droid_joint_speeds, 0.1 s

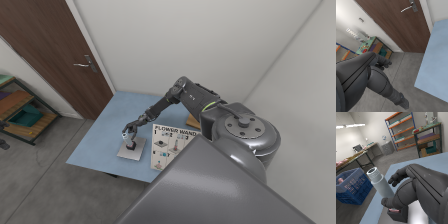R joints 70 34 -128 64 -152 -48 -69, 480 -92 131, -47 77 -43, 85 52 0, 36, tips 13 15 105, 19 62 105, 5 64 106, -9 35 48, -18 34 44. L joints 114 49 -109 105 73 -65 61, 575 198 425, 0 0 -100, -100 0 0, 81, tips 13 10 103, 18 -89 104, 3 -90 105, -11 -90 102, -24 -88 86. Torso joints 837. Base. Head -44 51. Camera 109 -53 741, 44 -44 -78, -70 -72 0

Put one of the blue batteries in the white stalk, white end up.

[0.05, 0.02, -0.05, -0.16, -0.04, -0.18, 0.11, 0.42, 0.000, 0.018, -0.001, 0.009, -0.015, 0.000, 0.000, 0.000, 0.000, 0.001, 0.004, -0.013, 0.000, 0.000, 0.000, 0.00, 0.00, 0.00, 0.00, 0.00, 0.00, 0.00, 0.00, 0.000, 0.000, 0.000, 0.000, 0.000, 0.000, 0.000, 0.000, 0.000, 0.000, 0.000, 0.000, 0.000, 0.000, 0.000, 0.000, 0.000, 0.000, 0.00, 0.00, 0.00]
